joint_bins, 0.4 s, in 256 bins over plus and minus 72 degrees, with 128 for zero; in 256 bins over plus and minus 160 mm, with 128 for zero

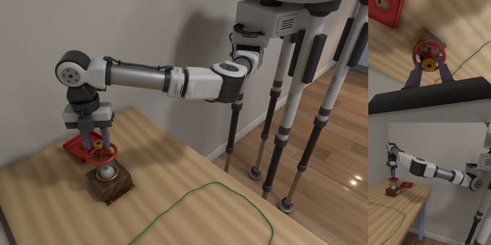R joints -44 100 80 65 -94 -103 -87, 855 127 1038, 0 1 -100, -91 42 0, 37. Torso joints 630. Base. Camera 876 679 1502, -36 -69 -62, -88 47 -2

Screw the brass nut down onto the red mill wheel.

128 129 130 127 126 129 46 86 128 128 128 128
